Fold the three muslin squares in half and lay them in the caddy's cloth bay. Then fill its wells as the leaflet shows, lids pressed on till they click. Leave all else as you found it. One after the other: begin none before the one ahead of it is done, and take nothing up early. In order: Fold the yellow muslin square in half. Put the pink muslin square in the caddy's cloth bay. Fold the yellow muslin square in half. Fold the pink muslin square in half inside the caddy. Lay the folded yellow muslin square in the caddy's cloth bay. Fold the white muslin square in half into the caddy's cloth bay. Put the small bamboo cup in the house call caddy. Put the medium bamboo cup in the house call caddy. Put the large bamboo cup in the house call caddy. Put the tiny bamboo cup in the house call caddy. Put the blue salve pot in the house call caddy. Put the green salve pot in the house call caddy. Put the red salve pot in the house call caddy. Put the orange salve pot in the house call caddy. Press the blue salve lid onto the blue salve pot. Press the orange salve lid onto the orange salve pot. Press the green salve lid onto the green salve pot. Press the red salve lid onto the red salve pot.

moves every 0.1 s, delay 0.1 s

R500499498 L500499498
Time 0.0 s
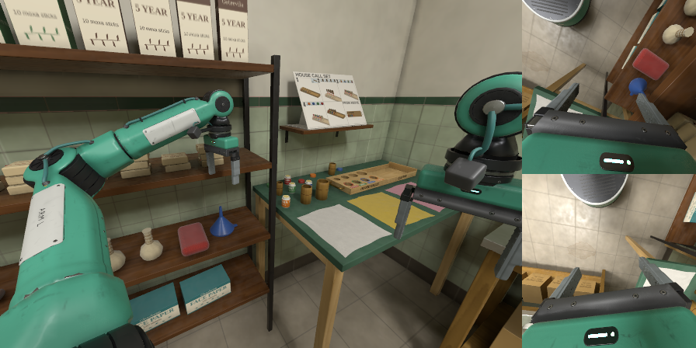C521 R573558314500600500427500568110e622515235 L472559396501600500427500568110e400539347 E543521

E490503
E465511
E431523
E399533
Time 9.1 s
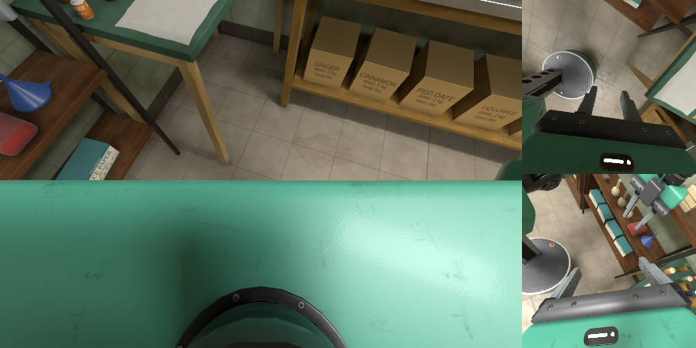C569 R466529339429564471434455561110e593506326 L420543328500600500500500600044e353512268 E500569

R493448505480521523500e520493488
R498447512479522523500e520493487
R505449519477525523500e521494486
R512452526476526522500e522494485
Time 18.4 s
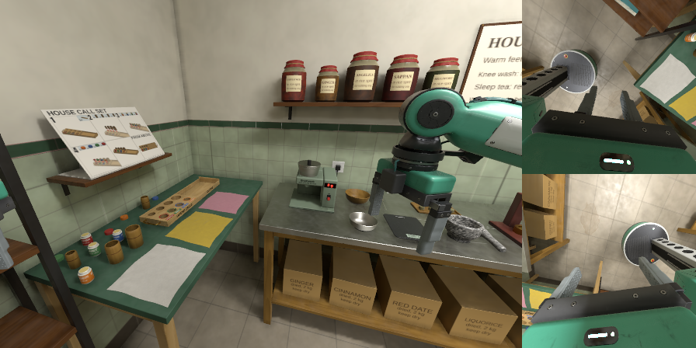C520 R567559333500600500518500402110e644532285 L405559303500600500482500598044e348528234 E490520

B535459546
B538456548
B540453552
B543450555
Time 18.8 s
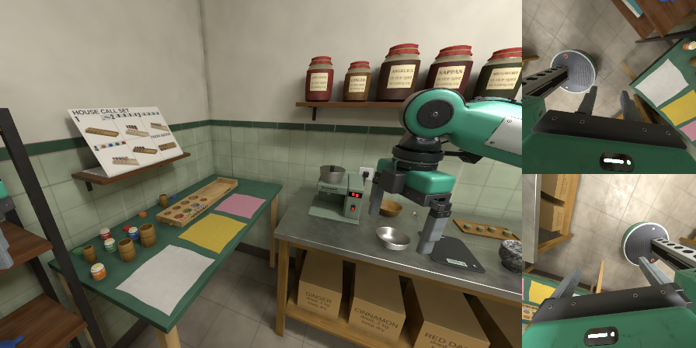C520 R567559333500600500518500402110e644532284 L405559303500600500482500598044e347528234 E490520

L501499499 B545448558
B547446560
B547446561
B549445562
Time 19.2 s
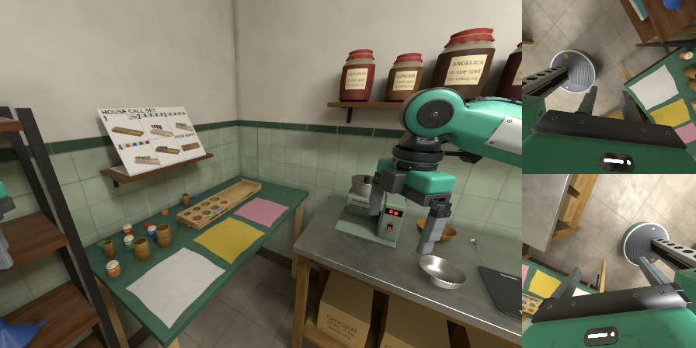C520 R567559333500600500518500402110e643532283 L405559303500600500482500598044e347528234 E490520

B550443564
B550443564
B550443564
B550443563
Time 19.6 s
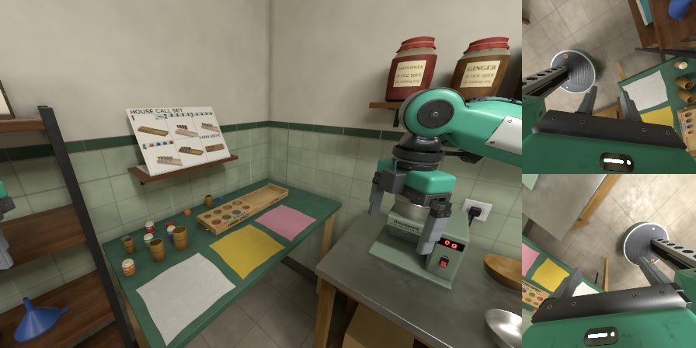C520 R567559333500600500518500402110e643532282 L405559303500600500482500598044e347528234 E490520

B549443563
B548445562
B547446560
B545448557
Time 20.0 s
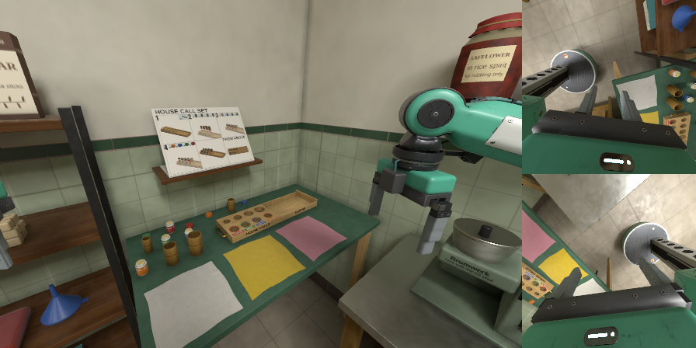C520 R567559333500600500518500402110e643532282 L405559303500600500482500598044e346528234 E490520

B543450555
B541453553
B538456550
B535459545
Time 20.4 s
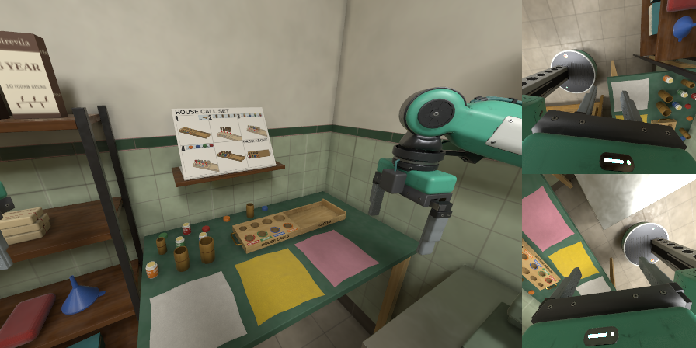C520 R567559332500600500518500402110e643532283 L405559303500600500482500598044e347528233 E490520

B532462542
B528466538
B525469534
B522473529
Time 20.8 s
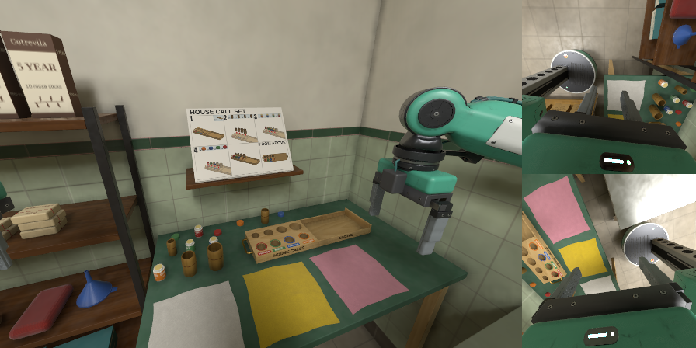C520 R567559332500600500518500402110e644532284 L405559303500600500482500598044e347528233 E490520

B518478523
B514483519
B510487514
B506492509
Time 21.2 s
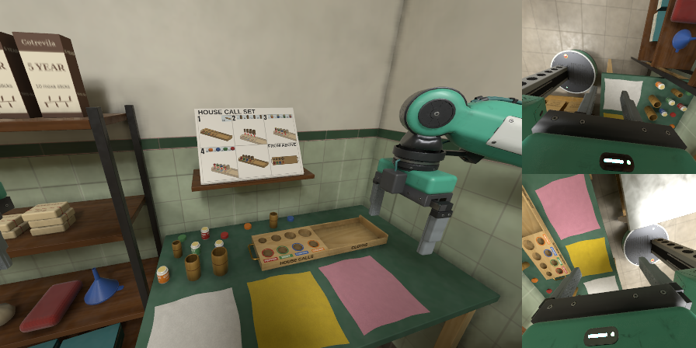C520 R567559332500600500518500402110e644532286 L405559303500600500482500598044e348528232 E490520

hold
hold
hold
hold
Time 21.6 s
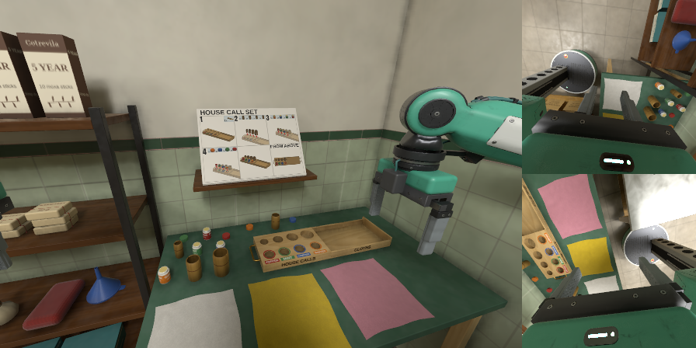C520 R567559332500600500518500402110e644532288 L405559303500600500482500598044e349528233 E490520

hold
hold
hold
hold
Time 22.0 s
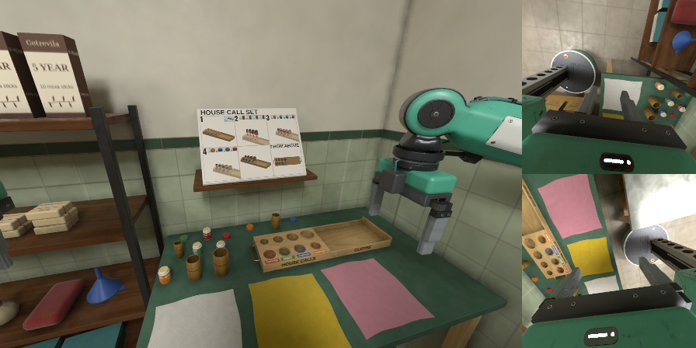C520 R567559332500600500518500402110e644532288 L405559303500600500482500598044e349528233 E490520

E500502
E494515
E485536
E479550
E481545
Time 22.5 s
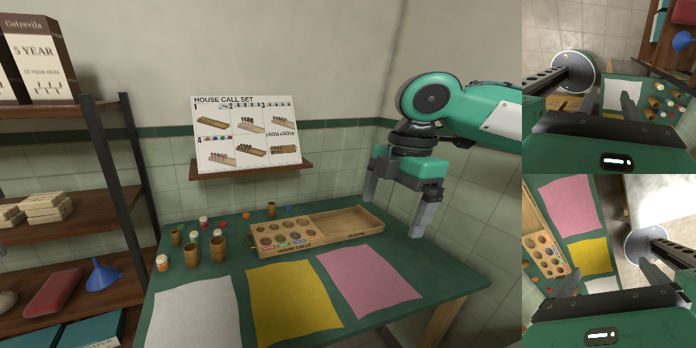C525 R564557335500600500521500402110e642530293 L402557300500600500479500598044e349526228 E488525

hold
hold
hold
hold
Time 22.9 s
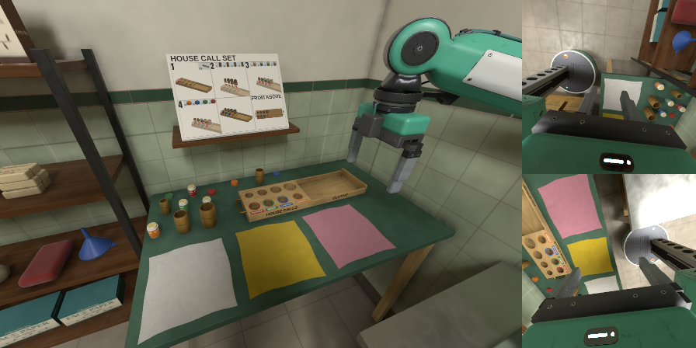C532 R558555338500600500526500404110e639527301 L399555295500600500474500596044e349524221 E485532

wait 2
R498501500500500500460 L501501500500500500505
R486510503500500500460 L503510507
R473520507500499500460 L504520514500499500500
R466525510500499500476 L505526519
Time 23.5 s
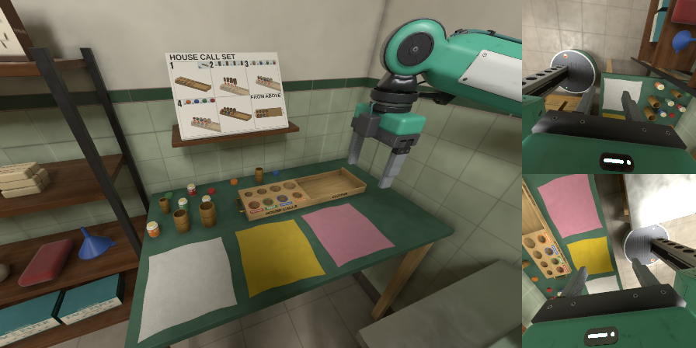C532 R555556339500600500526500404074e637526303 L399556297500600500473500596049e349524222 E485532

R466526510500499500500 L505527519
R467525509e476491521 L506526518e503498517
R467525508e474491521 L507524517501499500500
R467525508501499501500e473493522 L507524517
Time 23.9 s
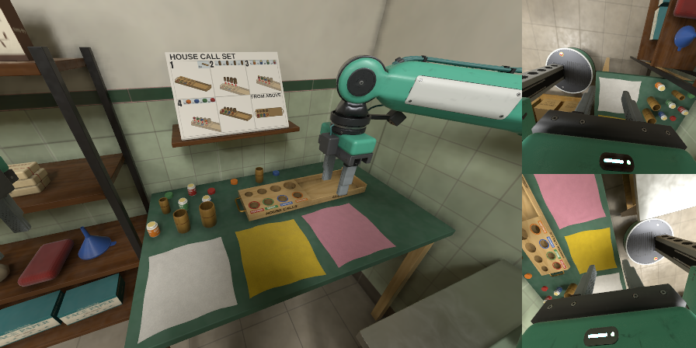C532 R541567343500600499528499404050e628523312 L401568305500600500473500596049e350524228 E485532

R466525509 L506525518500499500500
R466525510500499500500 L505526519500499500500
R467525510500499500500 L505526519
R467526509 L506525519501499500500
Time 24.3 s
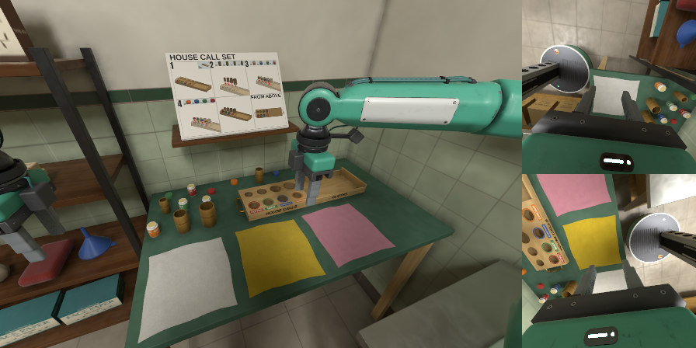C532 R527578348500600500529499404050e616521321 L404579313500600500471500596049e351524236 E485532

R466525509e466502521 L507525518e506501522
R466525509500499501500e465502520 L507525518500499500500e507501523
R467525509 L506525518500499500500e507503524
R467525509501499500500 L506525518e507505524
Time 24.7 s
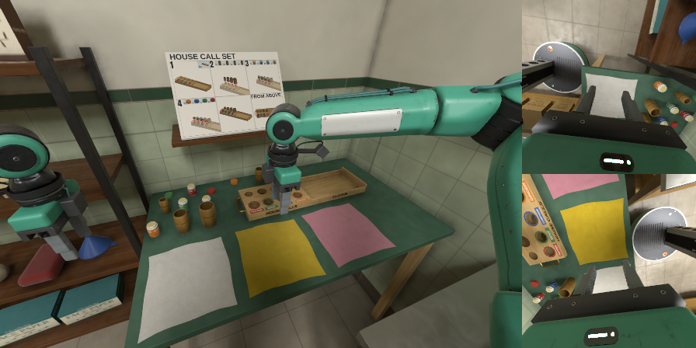C532 R512589352500600499530499405050e602521330 L406589321500600500470500595049e354524245 E485532

R467525510501499500500 L506525519501499500500e507507524
R467525510 L507525519e508507524
R467525509500499501500 L507525518e508507524
R467525509 L506524518500499500500e509508524
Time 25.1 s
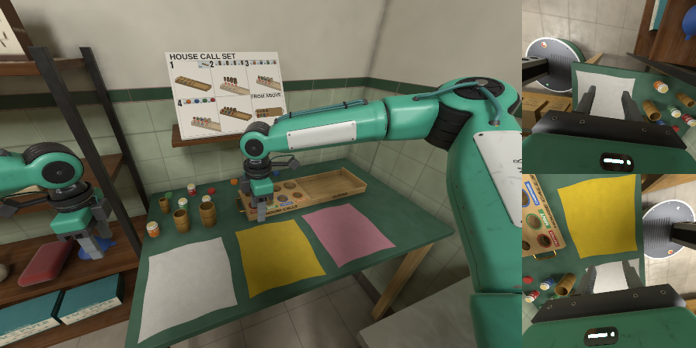C532 R498600356501600500531500405050e587525337 L409601329500600500469500595049e357527255 E485532

R467525509 L506525518e509510524
R466526509501499500500 L507526519e510511525
R466525510 L507525519501499500500e510511524
R467525510 L507524519e511512524
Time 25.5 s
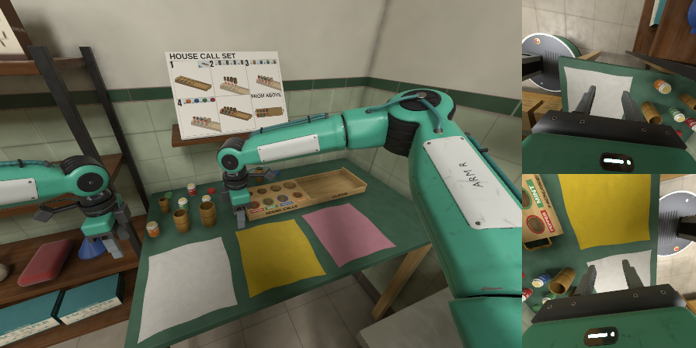C532 R484611360501600500532500405050e571530342 L411612338500600499468500595049e360530264 E485532

R468525509500499501500 L507525518500499500500e511513523
R467525509 L507525518500499500500e512515524
R467525510 L507525519e512515523
R467525510501499500500 L506524519501499500500e513515522
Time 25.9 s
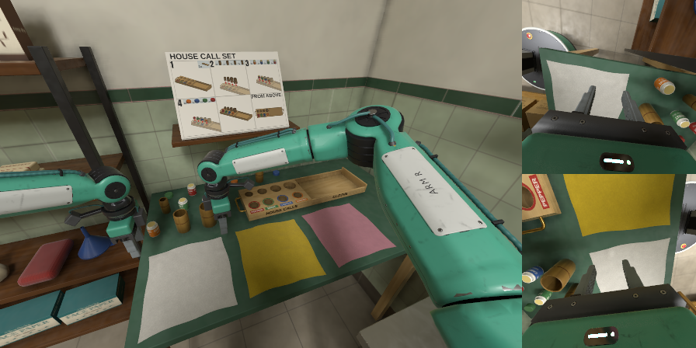C532 R469623365500600499533499406050e556538345 L413623346500600499467501594049e365535274 E485532

R469523508 L506523518e512516520
R481514505 L504514510e508511513
L502504503e504504506
hold
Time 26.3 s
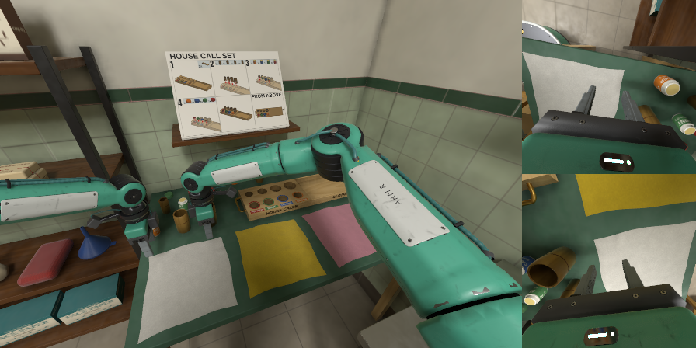C532 R457632368501600500534499406050e543546345 L415632353500600500466500594049e369540280 E485532

hold
hold
hold
R501500500
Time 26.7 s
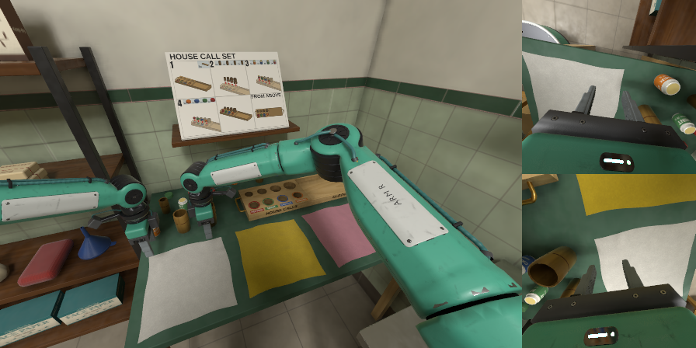C532 R457632368500600500534500406050e542546345 L415632353500600500466500594049e369540281 E485532

hold
R502499500
hold
hold
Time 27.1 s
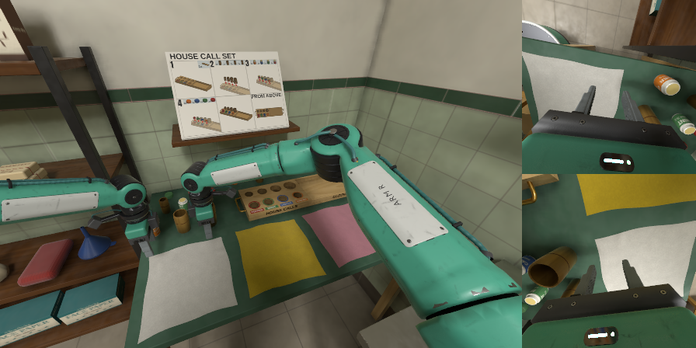C532 R457632369500600500534500406050e542547345 L415632353500600500466500594049e369540281 E485532

hold
R502514499 L502514499
R504529499 L503529500
R505538499 L502537500
R504534500e496520501 L502533501e506518511
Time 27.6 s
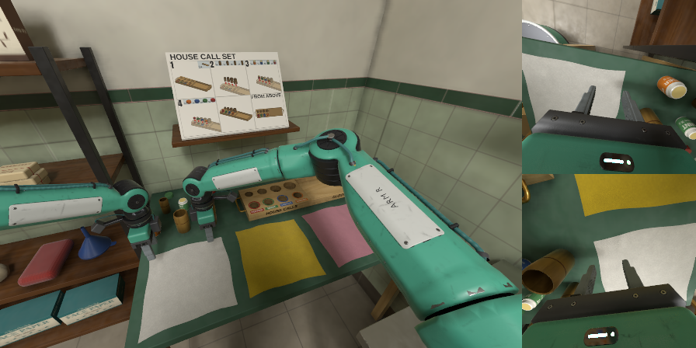C532 R458638369501600500534500406050e542550346 L416638353500600500466500594049e370544283 E485532

R503522499 L502522499e505512508
R502509499 L502510498e504505505
R502504498 L501503499e502505503
R501503499 L501503499e502505503
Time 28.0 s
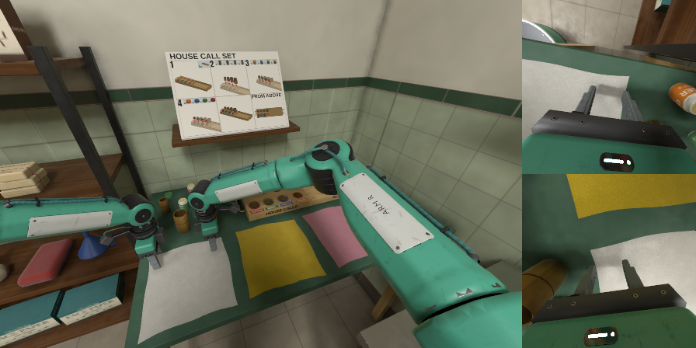C532 R459648369500600500534500406050e541556346 L416649353500600500466500594049e371548285 E485532

R500502500
hold
R501499499
hold
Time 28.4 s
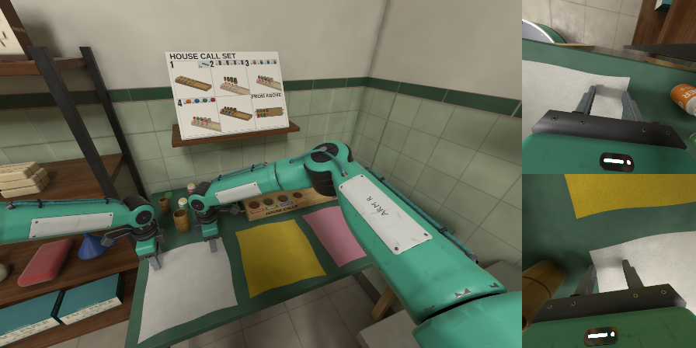C532 R459650369500600500534500406050e541557346 L416650353500600500466500594049e371549285 E485532

hold
hold
R501498499 L501499499
L501498499
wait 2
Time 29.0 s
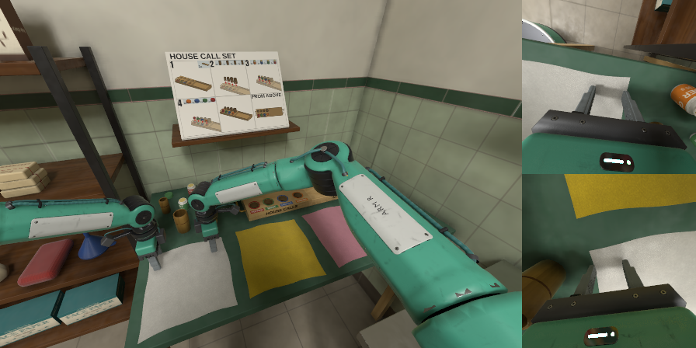C532 R459649369500600500534500406050e541556346 L416649353500600500466500594049e371549285 E485532

hold
R502501497 L502500498
R502502495 L502502497e498510500
R502501496
hold
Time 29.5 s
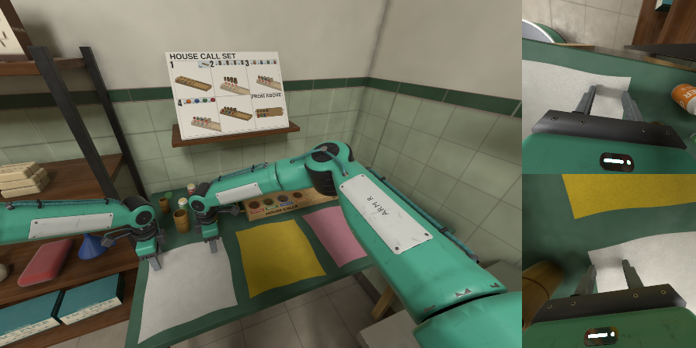C532 R459650368500600500534500406050e541557346 L416650353500600500466500594049e370550285 E485532

hold
hold
R501500499 L501500499
R501501499
L501500499
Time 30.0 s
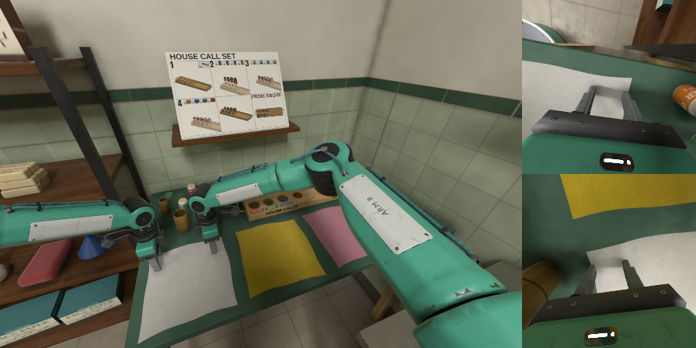C532 R459650368500600500534500406050e541557346 L416650352500600500466500594049e370551285 E485532

hold
hold
R501500499 L501500499
R501501499 L501501499
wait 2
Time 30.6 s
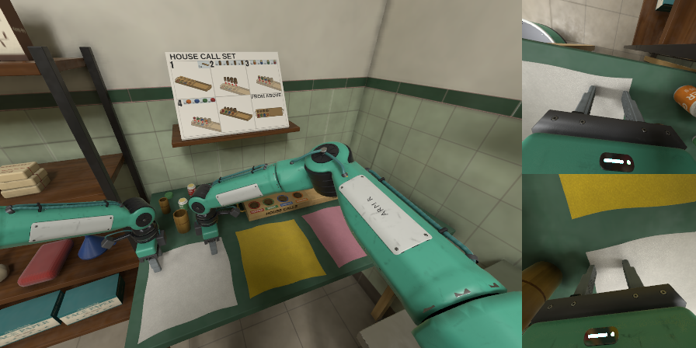C532 R459651368500600500534500406050e541557346 L416651352500600500466500594049e370551285 E485532

hold
R501500499 L501500499
hold
L501500500
R501500500
L501500499
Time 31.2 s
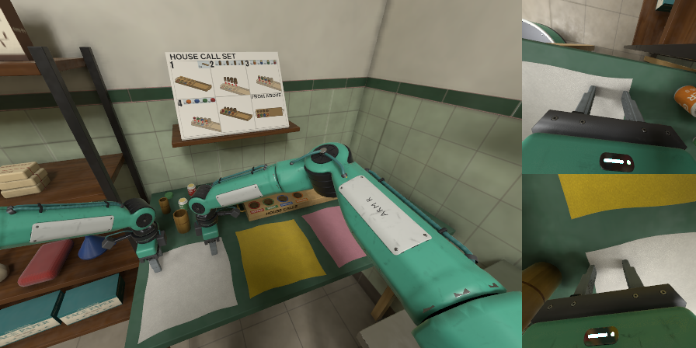C532 R459652368500600500534500406050e541558346 L416651353500600500466500594049e370552285 E485532

hold
hold
R501501499 L501501499
L501502499
R501502500
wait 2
R501502500500499500495 L501502499499500500495
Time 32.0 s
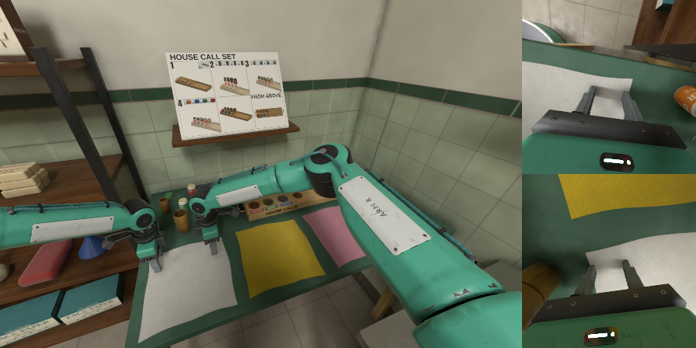C532 R459652368500600500534500406050e541558346 L416651353500600501466499594049e370552285 E485532

hold
hold
hold
R501502499500500500494 L501502499500500500495
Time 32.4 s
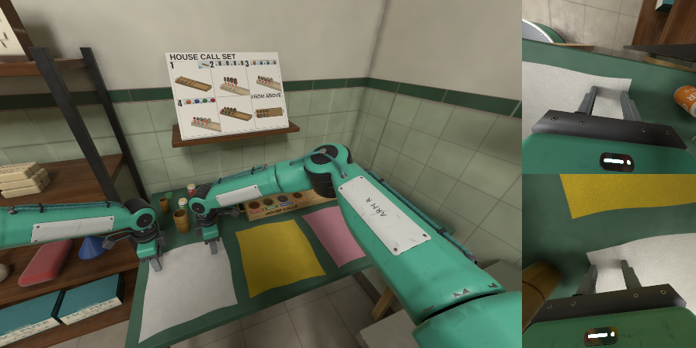C532 R459652368500600500535500406045e541558346 L416651353499600501466499594045e370552285 E485532

hold
L501502498499500499500
hold
R501502499500500500495 L501502498499500500494
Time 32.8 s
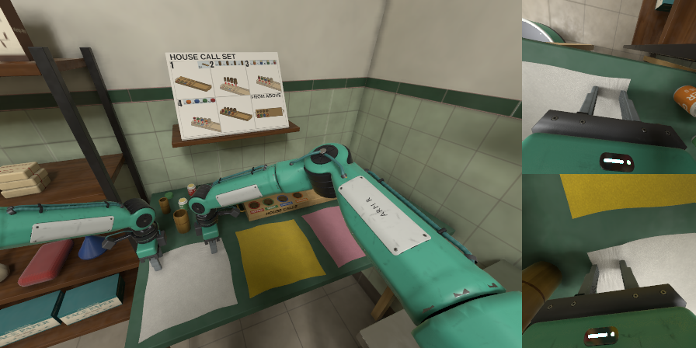C532 R459652368500600500535500406040e541558346 L416651353500600501465499594040e370552285 E485532

hold
hold
hold
R502502499500500500494 L501502498499500500495
hold
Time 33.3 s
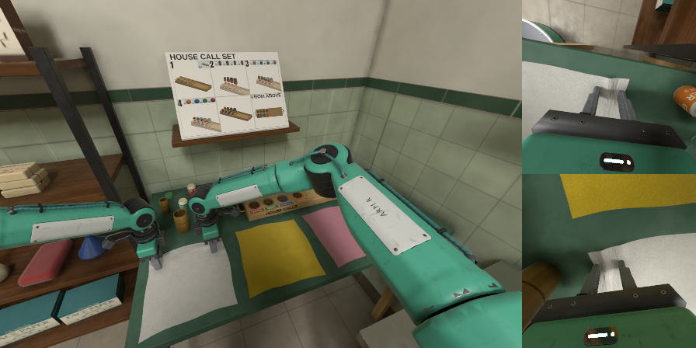C532 R459652368500600500535500406035e541558346 L416651353500600501465499594034e370552285 E485532

hold
hold
R501502499500501500495 L501502498499500500495
hold
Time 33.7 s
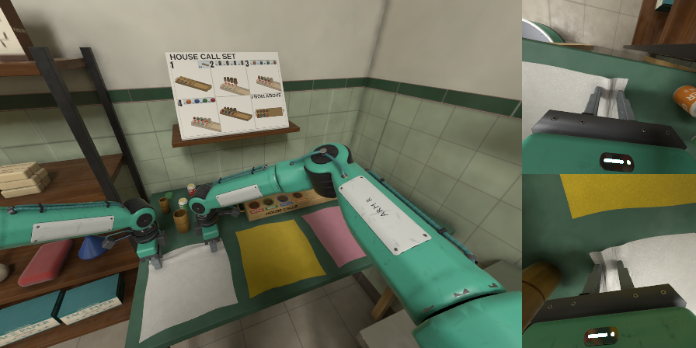C532 R459652368500600500535500406030e541558346 L416651353500600501465499594030e370552285 E485532

hold
hold
R501502499500500500494 L501502498499500500494
hold
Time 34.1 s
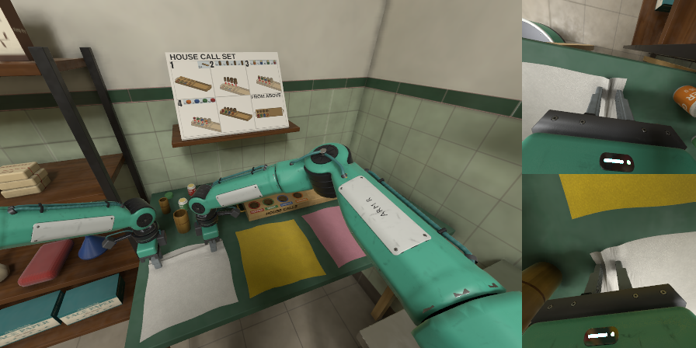C532 R459652368500600500534500406020e541558346 L416651353500600501465499594019e370552285 E485532

hold
hold
R501502499500500500495 L501502497500500500495
hold
hold
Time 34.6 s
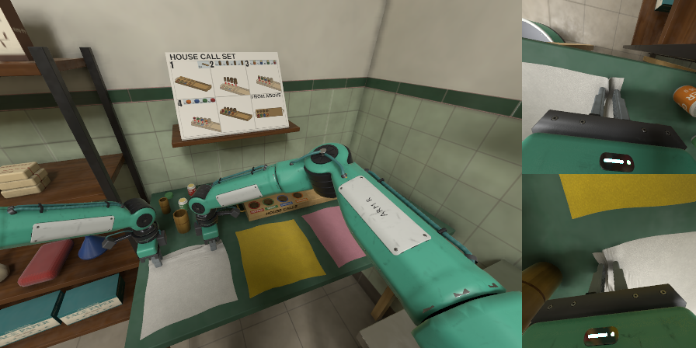C532 R459652368500600500534500406015e541558346 L416651353499600501465499594015e370552285 E485532

hold
R502502499500500500495 L501502498499500500495
hold
R502502499499500500497
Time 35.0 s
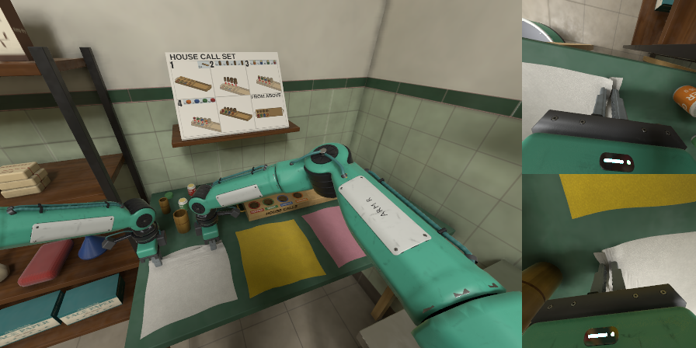C532 R459652368500600501534500406011e541558346 L416651353499600501465499594010e370552285 E485532

hold
R502502498500500500497 L501502498499500500497
hold
R502502498500500500505
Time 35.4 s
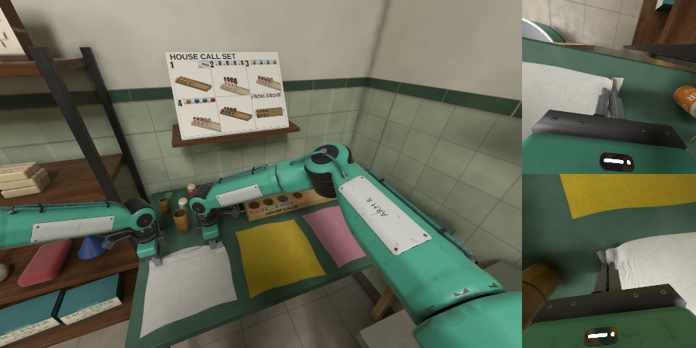C532 R459652368500600501534501406002e541558346 L416651353500600501465499594006e370552285 E485532

hold
R501502498499500500495
hold
hold
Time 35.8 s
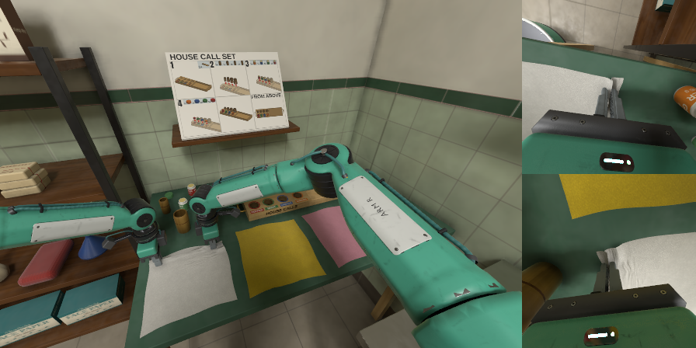C532 R459652368500600500534500406002e542558346 L416651353500600501465499594006e370552285 E485532

hold
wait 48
R502492497502500501500 L501492497502501500500
R503482495505499501500 L502483495504501501500
R503475494507500502500e507477499 L503476493506500502495
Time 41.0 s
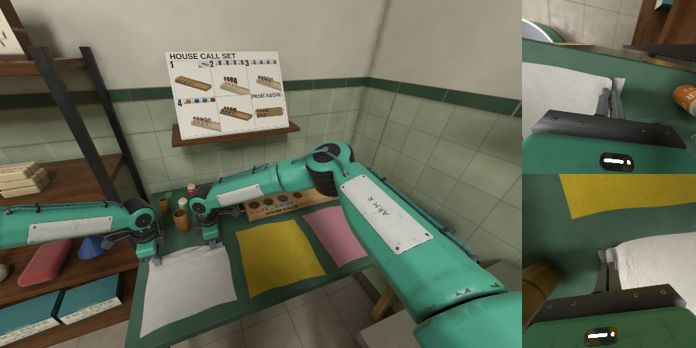C532 R459650367499600502535502406002e542557346 L416650352499600502466498594004e370551284 E485532

R504476490507500503500e507476498 L503475490507500503500e496482492
R505478488506500503500 L504478488506500503500
R506480486506500502500 L505480487506500502500e492491488
R506482485506500502500 L506482485506500502500e488501486
